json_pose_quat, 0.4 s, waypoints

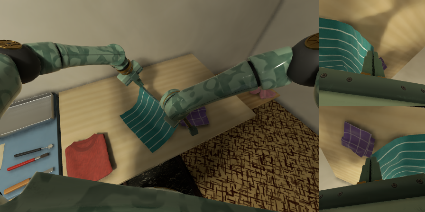R 430 -37 950, 38 -15 -91, -71 58 -40, 2. L 599 178 950, 21 -35 -91, 72 -57 39, 2. Base. Head 8 54. Camera 111 10 1457, 58 8 -81, 14 -99 0
{"right": {"position": [0.430, -0.037, 0.950], "rotation": [0.141, -0.433, 0.876, -0.157], "gripper": 0.002}, "left": {"position": [0.599, 0.178, 0.950], "rotation": [0.207, 0.887, 0.412, 0.022], "gripper": 0.002}, "base": [0.000, 0.000, 0.000], "head": [0.140, 0.942]}

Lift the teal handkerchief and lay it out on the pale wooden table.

{"right": {"position": [0.488, -0.084, 0.912], "rotation": [0.179, -0.430, 0.855, -0.226], "gripper": 0.000}, "left": {"position": [0.659, 0.131, 0.912], "rotation": [0.282, 0.871, 0.397, 0.063], "gripper": 0.000}, "head": [0.139, 0.941]}
